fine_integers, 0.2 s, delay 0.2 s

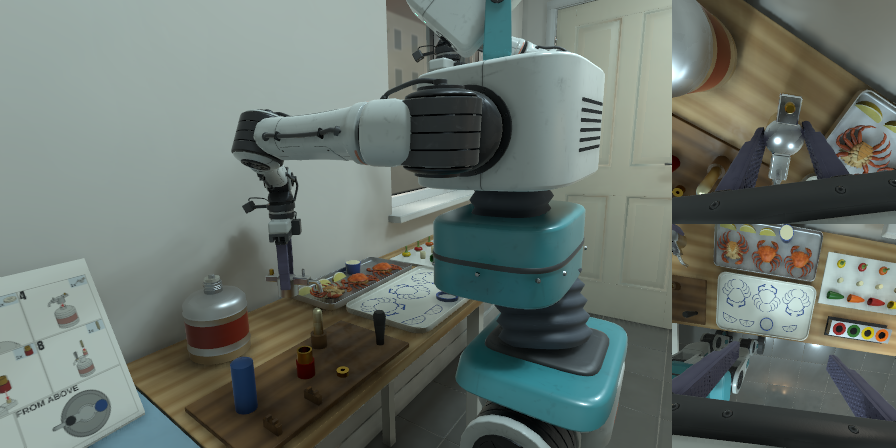R 330 -370 483, 0 0 -100, 0 -100 0, 128. L 566 54 111, 0 0 -100, 64 -77 0, 53. Base. Camera -166 671 441, 65 -73 -20, -75 -66 -6
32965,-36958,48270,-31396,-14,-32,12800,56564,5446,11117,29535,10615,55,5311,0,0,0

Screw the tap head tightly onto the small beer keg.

32955,-36968,48236,-31393,-9,-28,12800,56953,9945,16851,22428,22044,39,4314,-11,0,0
